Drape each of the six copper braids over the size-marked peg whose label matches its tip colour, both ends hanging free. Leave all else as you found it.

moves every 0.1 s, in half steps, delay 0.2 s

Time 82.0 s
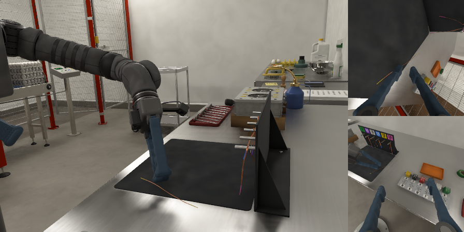C513 R440527335576565502516483403124e319484290 L489567384518574435520433429022e444514503

L496514502531498509500
L492512506542498512500
L487514513548496516500
L480514522549496518500
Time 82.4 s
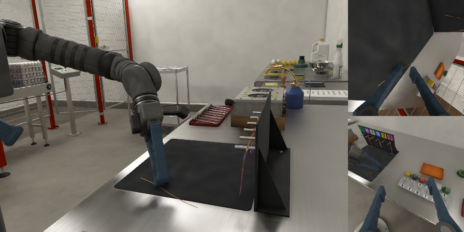C513 R440527335576565502516483403124e319484290 L489569384517581443522441423021e446509496

L476514528551494517500
L473514531551494517500
L474514533551494517500
L479514529550494519500
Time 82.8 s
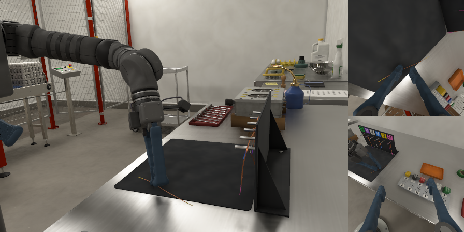C513 R440527335576565502516483403124e319484290 L486571387510595471529469409020e446499482

L482514522547496519500
L488514513536498513500
L494514505520500508487
hold
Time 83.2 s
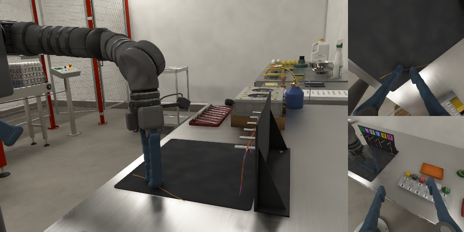C513 R440527335576565501516483403124e319484290 L484572390502600494532494406020e442493464

hold
hold
L500510500502500499497
hold
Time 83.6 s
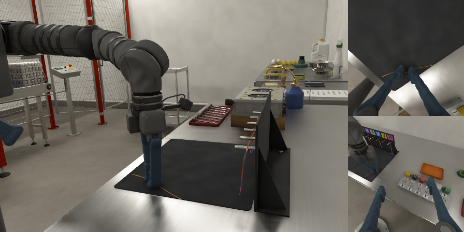C513 R440527335576565502516483403124e319484290 L484573391500600500533500405005e440493461

L498508501500500500507
hold
hold
hold
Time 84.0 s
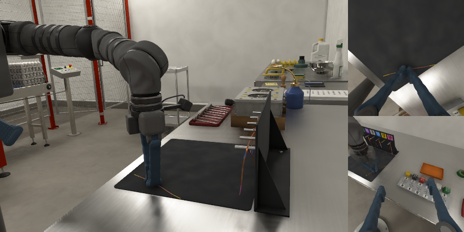C513 R440527335576565502516483403124e319484290 L484573391500600500532500405000e440493461

L498506501500500500495
hold
hold
hold
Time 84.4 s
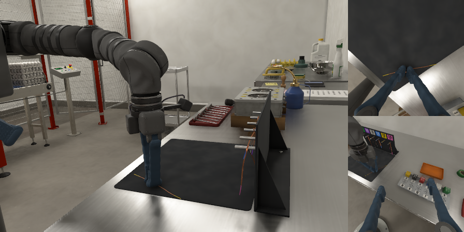C513 R440527335576565502516483403124e319484290 L484573391500600500533500405003e440493461

hold
hold
L500494500
L500482500
L500468500499504498500
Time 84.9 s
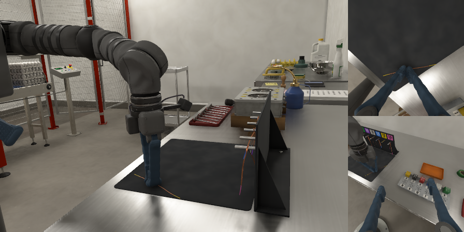C513 R440527335576565502516483403124e319484290 L483573391500600500533500405000e440493461

L502456499498508492500
L506446499496518484500
L511438499495528478500
L518434500494534474500
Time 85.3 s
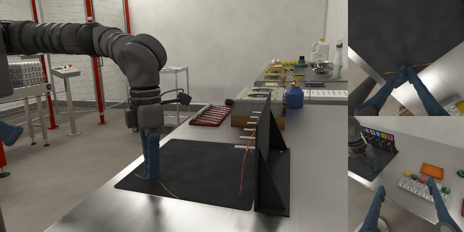C513 R440527335576565502516483403124e319484290 L484567391503600499530498405000e442488464

L522434500493536472500
L528436502493536472500
L532436502495536471500
L537438502495536471500
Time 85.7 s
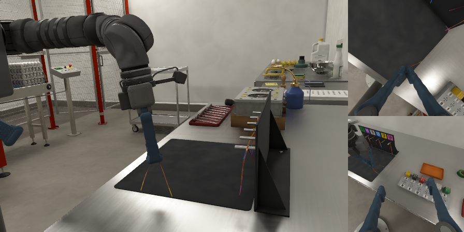C513 R440527335576565502516483403124e319484290 L487557391517598494510492401000e445481473

L543442501494538470500
L547446501492538471500
L552450501492538471500
L555456499494536470500
